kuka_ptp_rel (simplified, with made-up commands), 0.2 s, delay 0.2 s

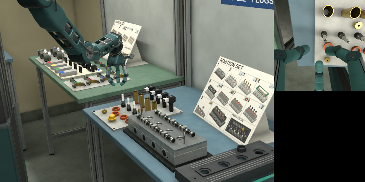R joints -52 34 62 20 -62 149, 392 450 132, -1 -1 -100, -19 -98 1, 35, tips 0 -32 152, 20 12 152, -20 12 152. Torso joints 845. Base. Camera 180 -1392 715, 16 93 -33, 98 -18 -6

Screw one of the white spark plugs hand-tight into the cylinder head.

PTP_REL {A1 0.07, A2 -0.10, A3 -0.27, A4 -0.39, A5 0.73, A6 0.64}
GRIP(21.5)
SET_thumb({thumb_x 0.0, thumb_y 6.0, thumb_z 0.2})
SET_index({index_x 0.1, index_y 0.5, index_z 0.2})
SET_middle({middle_x 0.0, middle_y 0.4, middle_z 0.2})
